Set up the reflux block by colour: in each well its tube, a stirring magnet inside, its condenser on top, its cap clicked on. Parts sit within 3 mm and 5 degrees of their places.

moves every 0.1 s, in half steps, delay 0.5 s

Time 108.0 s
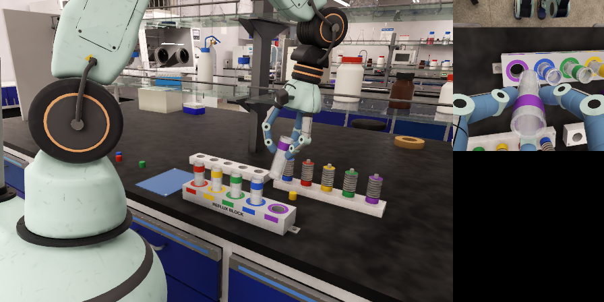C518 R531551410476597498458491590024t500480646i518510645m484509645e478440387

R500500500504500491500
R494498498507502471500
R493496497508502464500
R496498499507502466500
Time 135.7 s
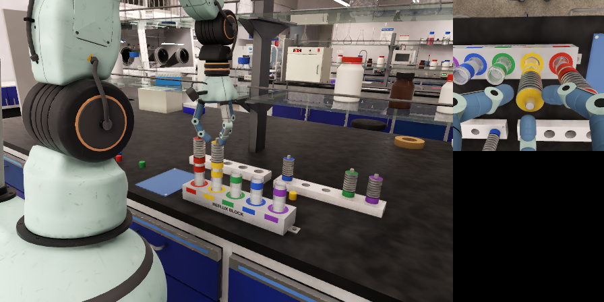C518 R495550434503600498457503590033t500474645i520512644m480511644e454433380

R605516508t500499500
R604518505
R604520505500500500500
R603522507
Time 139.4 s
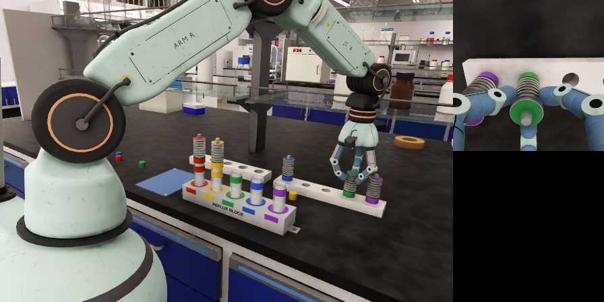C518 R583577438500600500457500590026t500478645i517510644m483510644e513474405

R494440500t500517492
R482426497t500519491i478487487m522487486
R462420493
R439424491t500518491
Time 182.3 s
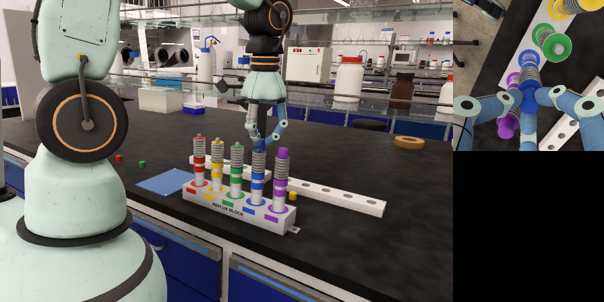C518 R520547417500600500556500583015t500485646i514508646m487507645e458433381

R500500500
R500494500
hold
R501498503t500510495i488491493m509495495
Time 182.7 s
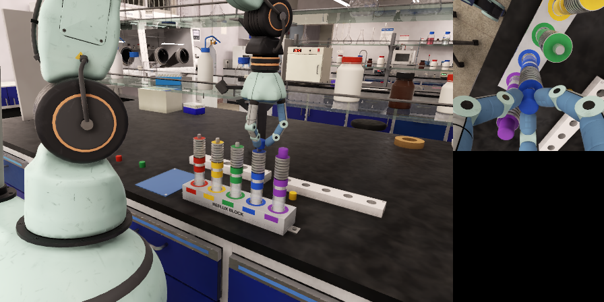C518 R520547417500600500556500583015t500485646i514507645m486507645e458433381

Rm508495496
R499502502
R500508500
R500510500
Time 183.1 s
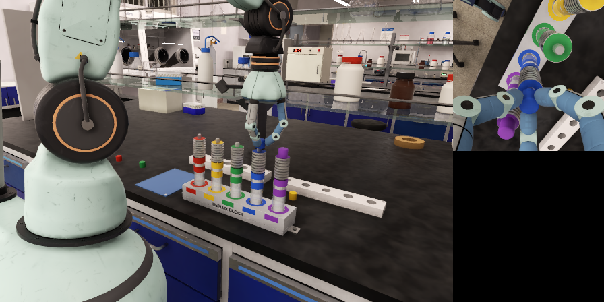C518 R520547417500600500556500583014t500485645i514507646m487508645e458433381

R500506500
hold
hold
R500508500
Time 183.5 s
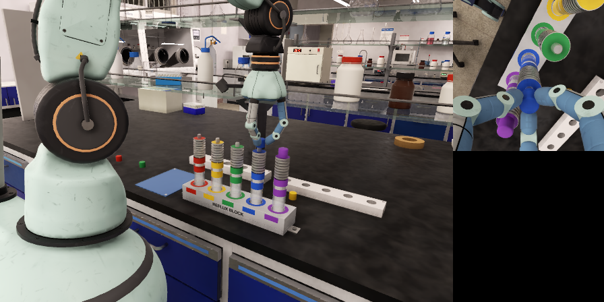C518 R520547418500600500557500583015t500485646i514507646m487508645e458433381

R500516500
R500518500
R500516500t501510495i487492493m509494495
R500518500t501512495i485491492m511492494
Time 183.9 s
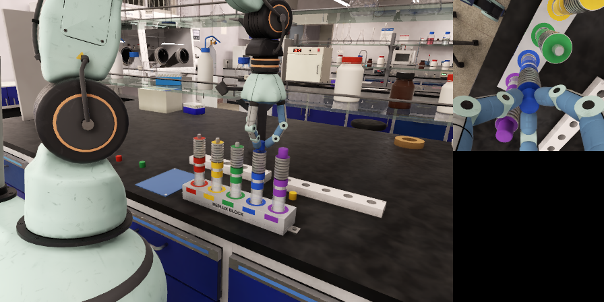C518 R520548418500600500556500583015t500485646i514507646m487508645e459434382

Rt500514493i481490489m516491490
R500506500t500516492i479489487m518489488
R500496500
R500496500
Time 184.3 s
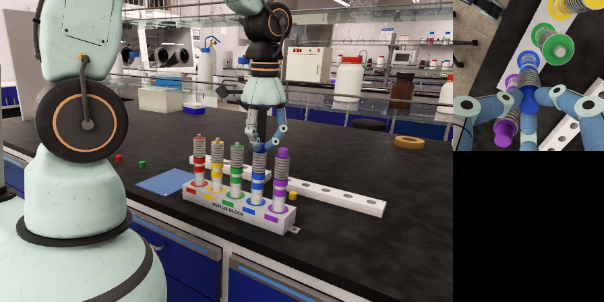C518 R520550418500600500556500583015t500485645i514507645m487508645e460434382

Rt500514494i482490490m516491491
Rt500511495i486491492m512493493
hold
Rt500508496i489493494m509495495
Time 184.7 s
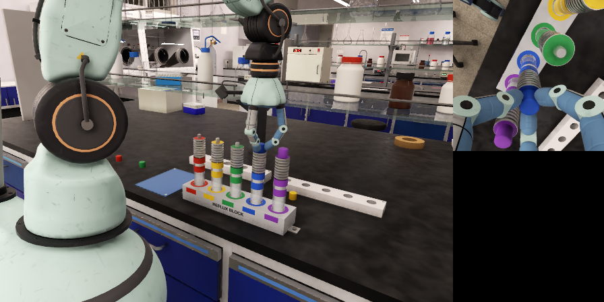C518 R520550418500600500556500583014t500485645i514508645m487507644e460434382

Rt500503499i496498499m503498499
Rt500499500i501501500m499500500
Rt500497500i503502500m498501500
Rt500495500i504502500m496502500
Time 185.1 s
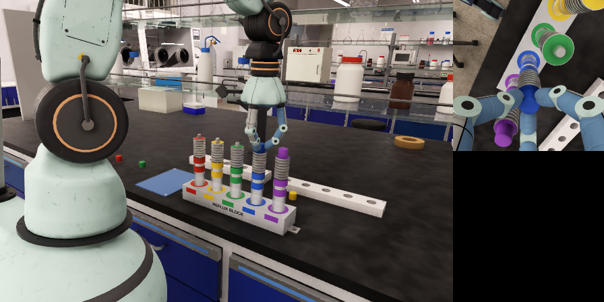C518 R520549418500600500556500583015t500485646i514508645m487507645e459434382

Rt500493500i505503500m494504500
Rm495503501
hold
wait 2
R500484500t500497500i502501500m498502500
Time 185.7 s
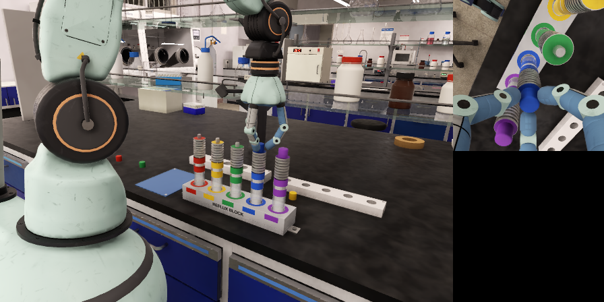C518 R520549418500600500556500583023t500481646i518510646m484509645e459434382

R494470504
R475468520500494500500m498501500
R454472540500488500500
R437484555500486500500
R425496563501484503500
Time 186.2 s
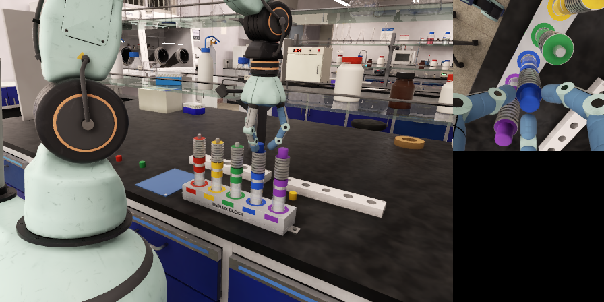C518 R520549418500600500556500583031t500477646i521512646m480511646e459434382

R419504567501482503500
R421508568502480501500
R420512569502478501500
R421516568499478502500
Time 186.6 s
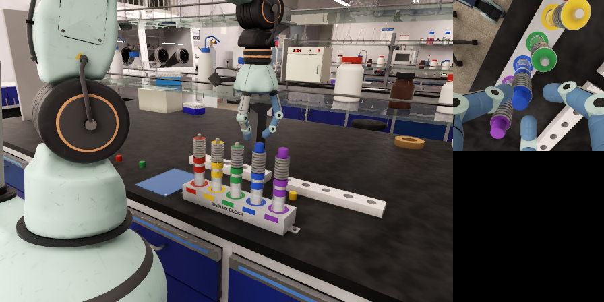C518 R514543422501600500553500585036t500474646i522513646m478513646e454433379

R421518568499478502500
R421518568501476503500
R419520567501474503500
R421520568502474501500
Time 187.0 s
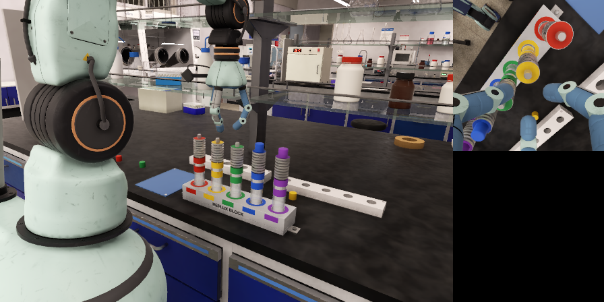C518 R497543437501600500541500591036t500474646i523513646m478513646e453432378

R424522566502474501500
R424524566501474503500
R422528566501474503500
R424530566501474503500
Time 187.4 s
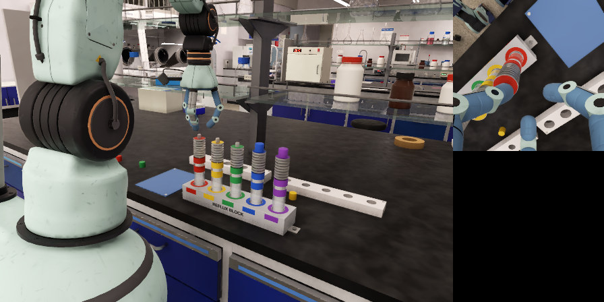C518 R480546452501600499524501597036t500474646i523513646m478513646e455434385

R424534566501474503500
R427540563502476501500
R430546562502476501500
R431550559502476501500
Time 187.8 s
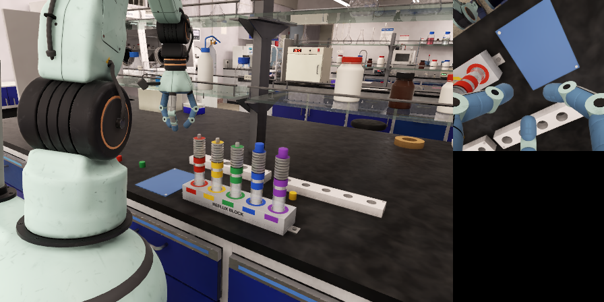C518 R463551467501600499505501600036t500474646i523513646m478513646e455437397

R435560554501478503500
R441570550501480503500
R456578540502482501500
R468582530502484501500
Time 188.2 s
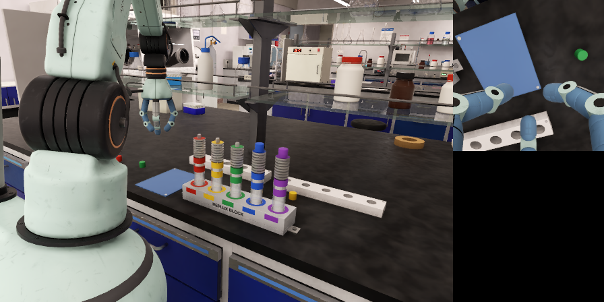C518 R446559481501600499485501599036t500474646i523513646m478513646e451443412

R483568517502484501500
R493546506502486501500
R497524501
hold
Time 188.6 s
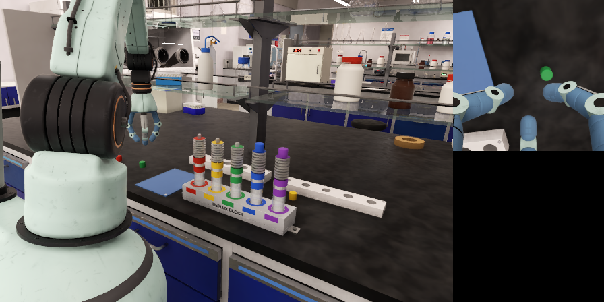C518 R432572494500600499469501595036t500474646i523513646m478513646e445454427

hold
hold
R504502500
R507504499
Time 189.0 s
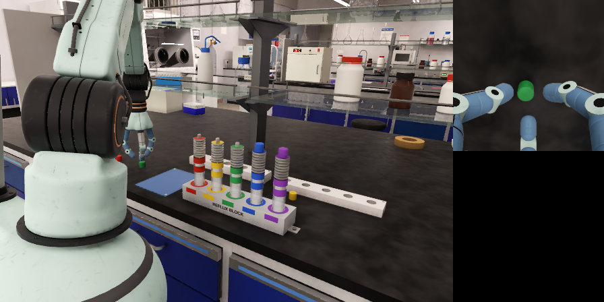C518 R427586498500600500457500591036t500474646i523513646m478513646e442463437

R509506499
R506508500
R504510500
R502512501t500504500i496498500m504498500
R500514500
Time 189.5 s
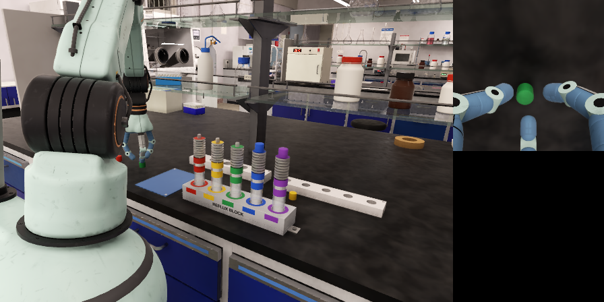C518 R427587498500600500457500590036t500474646i523513646m478513646e442464437

R500512500t500504500
R500508500t500500501i499500500m501500500
Rt500505498i494496497m506496497
Rt500503500i498499500m501499500
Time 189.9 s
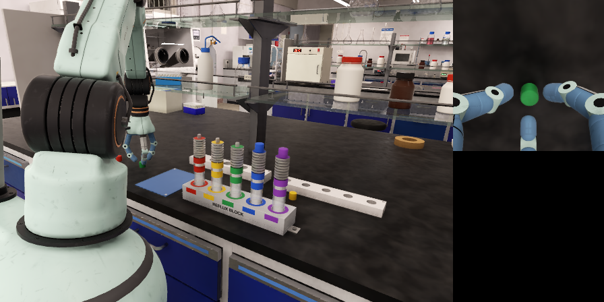C518 R429589498500600500457500590036t500474646i523513646m478513646e442464438

Rt500505498i494497498m506496498
Rt500502501i499500502m501500502
Rt500503501i498499501m502499501
Rm502499501
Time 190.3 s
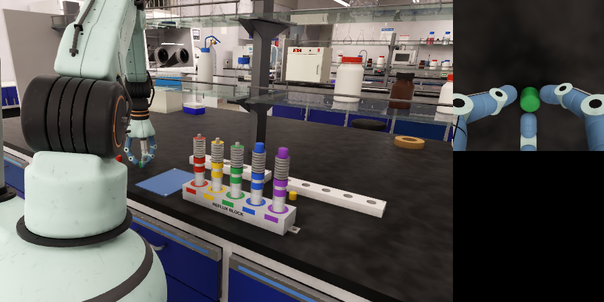C518 R429592498500600500457500590028t500478646i519511646m481511646e442466439

Rt500501499i498499499m502499499
Rt500508495i488493493m512493493
Rt500515491i480488487m520489487
Rt500515492m519489488
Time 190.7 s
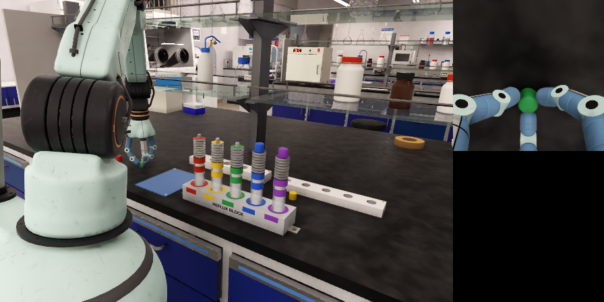C518 R429592498500600500457500590019t500482645i515509645m485508645e442466439

Rt500516492i480488487m520488487
Rt500517491i479488486m520488486
hold
R500496500
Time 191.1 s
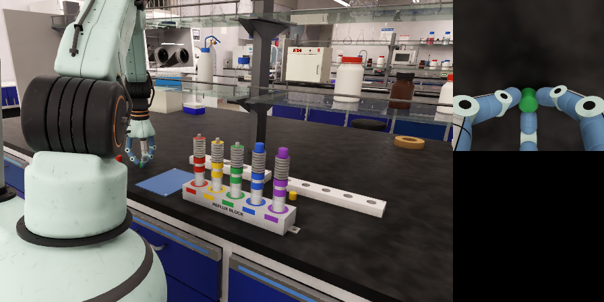C518 R429592498500600500457500590017t500483646i514508646m487508646e442466439

R500480500i480488487
R503460497
R513434490
R523414479
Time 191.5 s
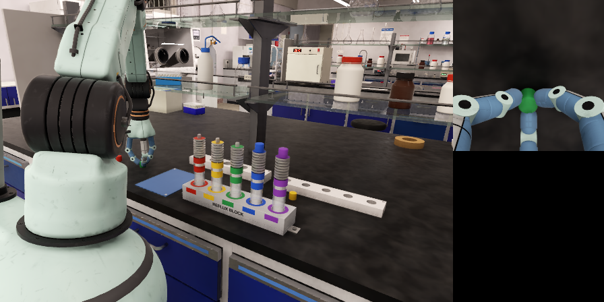C518 R429592498500600500457500590014t500484645i513508645m488507645e442466439

R537410467
R548414455
R556428447
R564436442
